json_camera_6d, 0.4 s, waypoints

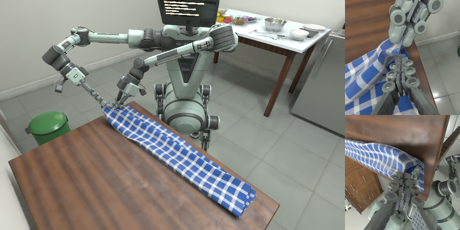R -295 -55 836, 63 70 34, -40 -8 91, 1. L -266 -12 883, -56 82 15, -64 -54 54, 0. Camera 1339, 2 -77 -63
{"right": {"position": [-0.295, -0.055, 0.836], "rotation": [-0.664, 0.713, -0.225, -0.400, -0.084, 0.913], "gripper": 0.001}, "left": {"position": [-0.266, -0.012, 0.883], "rotation": [-0.525, -0.204, -0.826, -0.645, -0.539, 0.542], "gripper": 0.000}}

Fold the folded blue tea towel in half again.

{"right": {"position": [-0.295, -0.058, 0.833], "rotation": [-0.664, 0.714, -0.224, -0.399, -0.085, 0.913], "gripper": 0.000}, "left": {"position": [-0.266, -0.009, 0.886], "rotation": [-0.528, -0.197, -0.826, -0.645, -0.540, 0.541], "gripper": 0.000}}
